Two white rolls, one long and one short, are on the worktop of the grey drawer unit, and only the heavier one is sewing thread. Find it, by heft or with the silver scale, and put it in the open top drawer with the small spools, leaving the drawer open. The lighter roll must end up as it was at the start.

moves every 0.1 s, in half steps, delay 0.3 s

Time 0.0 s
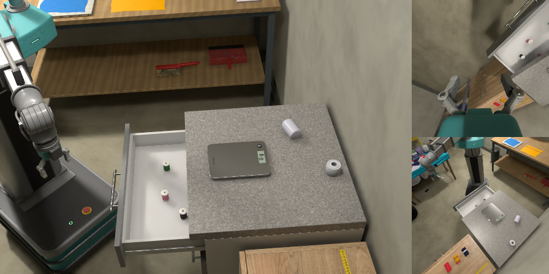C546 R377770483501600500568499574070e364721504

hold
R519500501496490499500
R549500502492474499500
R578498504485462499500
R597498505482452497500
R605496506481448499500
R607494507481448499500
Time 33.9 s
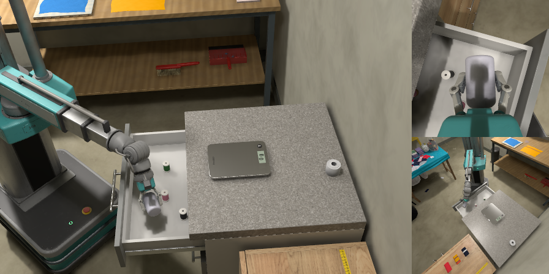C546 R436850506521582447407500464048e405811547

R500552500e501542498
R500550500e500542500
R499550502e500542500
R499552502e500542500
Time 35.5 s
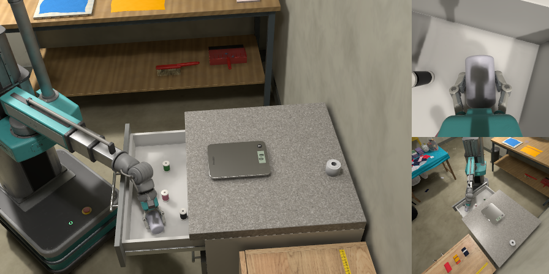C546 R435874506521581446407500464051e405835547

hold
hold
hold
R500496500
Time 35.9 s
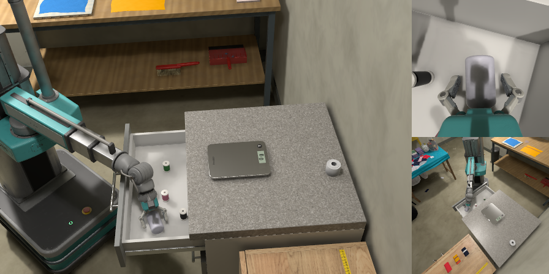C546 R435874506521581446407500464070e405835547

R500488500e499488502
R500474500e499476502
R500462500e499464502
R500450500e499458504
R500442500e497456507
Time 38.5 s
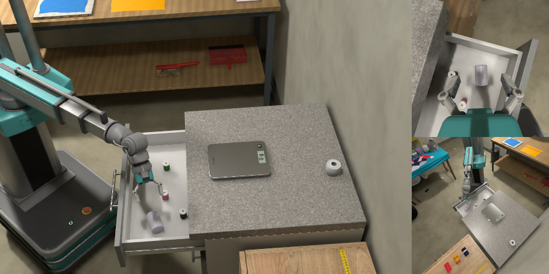C546 R435837506521581446407500464070e404797547

hold
hold
hold
hold
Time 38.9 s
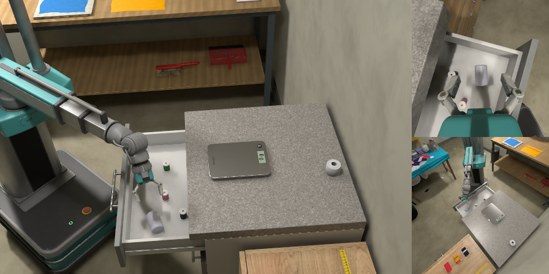C546 R435837506521581446407500464070e404797547

hold
hold
hold
hold
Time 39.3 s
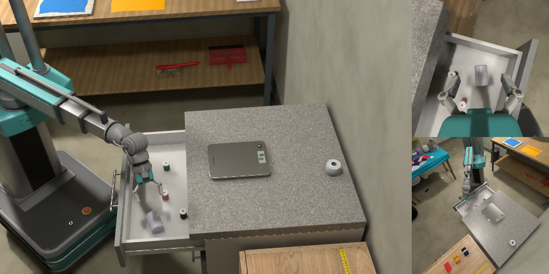C546 R435837506521581446407500464070e404797547

done
